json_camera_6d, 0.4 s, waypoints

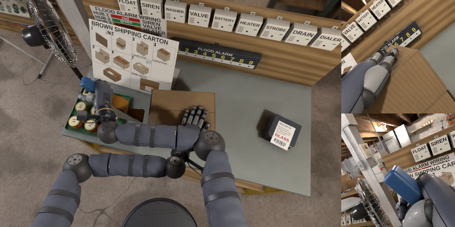R -306 -105 771, -78 -34 52, 43 -90 6, 10, tips 15 8 124, 21 27 83, 6 39 65, -8 34 62, -17 27 81. L 98 79 888, 19 -3 98, -34 94 9, 30, tips 55 -104 74, 27 -144 95, 5 -153 101, -18 -145 97, -40 -123 84. Base. Camera 992, -1 -37 -93
{"right": {"position": [-0.306, -0.105, 0.771], "rotation": [-0.452, -0.268, -0.851, 0.426, -0.903, 0.058], "gripper": 0.010, "thumb": [0.015, 0.008, 0.124], "index": [0.021, 0.027, 0.083], "middle": [0.006, 0.039, 0.065], "ring": [-0.008, 0.034, 0.062], "little": [-0.017, 0.027, 0.081]}, "left": {"position": [0.098, 0.079, 0.888], "rotation": [0.922, 0.350, -0.165, -0.339, 0.937, 0.089], "gripper": 0.030, "thumb": [0.055, -0.104, 0.074], "index": [0.027, -0.144, 0.095], "middle": [0.005, -0.153, 0.101], "ring": [-0.018, -0.145, 0.097], "little": [-0.040, -0.123, 0.084]}, "base": [0.000, 0.000, 0.000]}

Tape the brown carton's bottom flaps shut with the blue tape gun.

{"right": {"position": [-0.275, -0.105, 0.769], "rotation": [-0.457, -0.249, -0.854, 0.382, -0.922, 0.064], "gripper": 0.011, "thumb": [0.015, 0.008, 0.124], "index": [0.022, 0.027, 0.083], "middle": [0.006, 0.041, 0.060], "ring": [-0.008, 0.036, 0.057], "little": [-0.016, 0.028, 0.081]}, "left": {"position": [0.098, 0.080, 0.893], "rotation": [0.924, 0.347, -0.164, -0.341, 0.938, 0.064], "gripper": 0.026, "thumb": [0.055, -0.104, 0.074], "index": [0.027, -0.140, 0.100], "middle": [0.004, -0.150, 0.106], "ring": [-0.018, -0.142, 0.101], "little": [-0.040, -0.123, 0.085]}, "base": [0.000, 0.000, 0.000]}
